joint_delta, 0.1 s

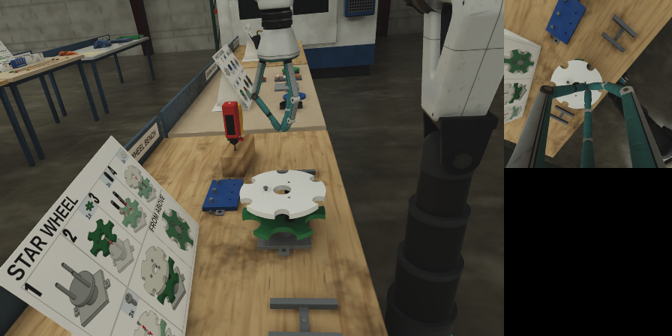R joints 108 31 -104 121 -79 79 78, 341 -32 247, 0 -1 -100, -99 -15 0, 3, tips 0 -7 199, 7 4 199, -8 4 199. Torso joints 477. Base. Camera 265 684 515, 19 -87 -45, -98 -17 -9

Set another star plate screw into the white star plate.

R451435479492443457559497t500506498i492497497m508494497 B500500500
